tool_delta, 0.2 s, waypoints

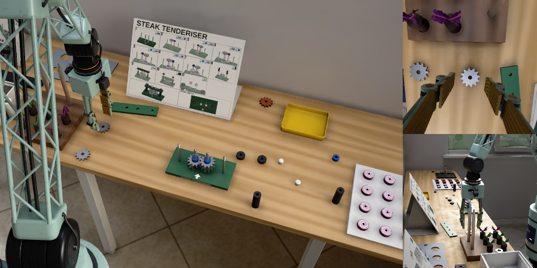R -348 1204 1066, 1 100 0, 42 0 91, 71. Base. Camera 1265, 1 77 64, 100 -1 0

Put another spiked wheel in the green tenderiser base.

R500500501500501500500 B500500500
